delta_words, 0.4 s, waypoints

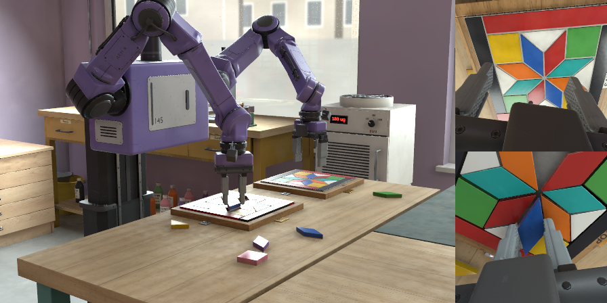R 12 399 1560, 0 100 0, 99 0 13, 33. L 249 354 1862, 0 100 0, -60 0 80, 94. Base. Camera 445, 0 17 99, 100 1 0

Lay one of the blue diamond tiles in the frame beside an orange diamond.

R down 11 tipaway 0 close 5 L right 0 B500500500
